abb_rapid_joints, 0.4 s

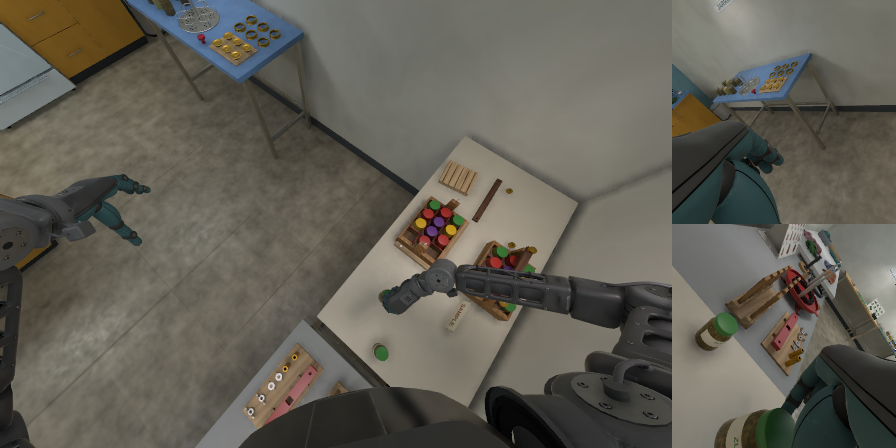R joints 20 70 -79 118 88 -37 -111, 204 -192 982, 24 21 -95, -65 76 0, 25, tips 15 18 124, 15 70 125, 7 44 66, -10 42 58. L joints 8 61 8 130 56 -89 31, 461 363 1350, 0 0 -100, -100 0 0, 96, tips 15 12 123, 21 -106 124, 4 -106 125, -13 -107 122. Torso joints 645. Base. Camera 213 -10 1782, 33 -6 -94, -18 -98 0
T_ROB_R: MoveAbsJ [19.7,69.5,-79.0,117.9,87.8,-36.5,-110.8], vmax, fine, tool0;
T_ROB_R: g_MoveTo 24.6;
T_ROB_R: Set_thumb [14.7,17.7,124.3];
T_ROB_R: Set_index [14.9,70.5,125.0];
T_ROB_R: Set_middle [6.6,44.1,65.7];
T_ROB_R: Set_ring [-10.1,41.8,57.7];
T_ROB_L: MoveAbsJ [8.0,61.4,8.5,129.9,56.3,-89.2,30.7], vmax, fine, tool0;
T_ROB_L: g_MoveTo 96.0;
T_ROB_L: Set_thumb [15.1,12.0,123.1];
T_ROB_L: Set_index [21.1,-105.7,124.2];
T_ROB_L: Set_middle [4.0,-106.2,125.3];
T_ROB_L: Set_ring [-12.5,-106.9,121.5];
Set_torso [645.2];
Set_base [0.0,0.0,0.0];

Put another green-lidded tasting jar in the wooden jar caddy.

T_ROB_R: MoveAbsJ [17.7,82.8,-73.0,118.7,109.2,-30.0,-119.5], vmax, fine, tool0;
T_ROB_R: g_MoveTo 9.9;
T_ROB_R: Set_thumb [16.8,43.9,118.2];
T_ROB_R: Set_index [18.8,45.1,117.0];
T_ROB_R: Set_middle [6.6,44.1,63.3];
T_ROB_R: Set_ring [-10.1,42.2,56.6];
T_ROB_L: MoveAbsJ [8.0,61.5,8.4,129.9,56.2,-89.2,30.7], vmax, fine, tool0;
